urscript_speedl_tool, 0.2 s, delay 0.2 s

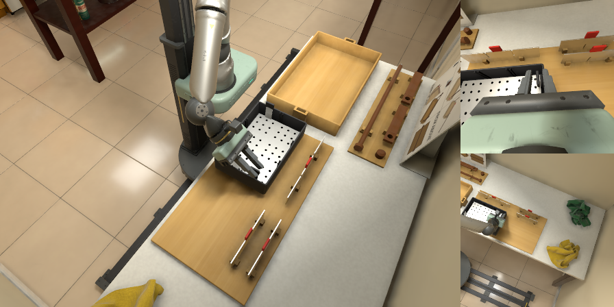R 68 752 458, 67 61 -43, -55 1 -84, 22. Base. Camera 851, 0 83 56, 100 0 0

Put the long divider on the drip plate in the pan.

speedl(in_tool([0.067, -0.051, 0.006, -0.44, 0.01, 0.34]), a=5)
rq_move(200)
set_base([0.000, 0.000, 0.00])
